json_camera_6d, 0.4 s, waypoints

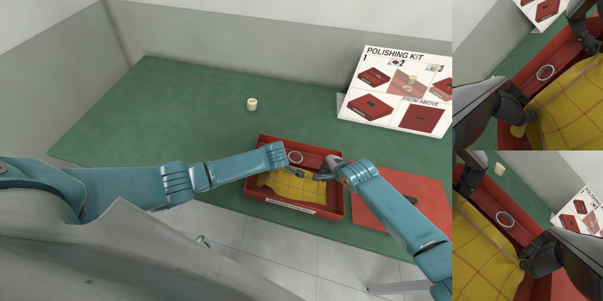R 344 94 726, 0 59 81, 29 -77 56, 0, tips 15 40 123, 24 52 126, 6 59 124. L 170 52 757, 0 59 81, -29 77 -57, 0, tips 14 -36 125, 20 -50 125, 4 -49 125. Base. Camera 676, 0 -59 -81
{"right": {"position": [0.344, 0.094, 0.726], "rotation": [-0.957, -0.233, 0.170, 0.289, -0.773, 0.565], "gripper": 0.000, "thumb": [0.015, 0.040, 0.123], "index": [0.024, 0.052, 0.126], "middle": [0.006, 0.059, 0.124]}, "left": {"position": [0.170, 0.052, 0.757], "rotation": [0.957, 0.236, -0.169, -0.290, 0.772, -0.565], "gripper": 0.000, "thumb": [0.014, -0.036, 0.125], "index": [0.020, -0.050, 0.125], "middle": [0.004, -0.049, 0.125]}, "base": [0.000, 0.000, 0.000]}

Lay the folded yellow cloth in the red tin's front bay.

{"right": {"position": [0.345, 0.092, 0.733], "rotation": [-0.957, -0.234, 0.170, 0.289, -0.774, 0.563], "gripper": 0.000, "thumb": [0.016, 0.046, 0.121], "index": [0.022, 0.045, 0.123], "middle": [0.006, 0.057, 0.123]}, "left": {"position": [0.171, 0.051, 0.763], "rotation": [0.957, 0.235, -0.170, -0.290, 0.775, -0.562], "gripper": 0.000, "thumb": [0.016, -0.050, 0.120], "index": [0.020, -0.040, 0.121], "middle": [0.004, -0.046, 0.124]}, "base": [0.000, 0.000, 0.000]}
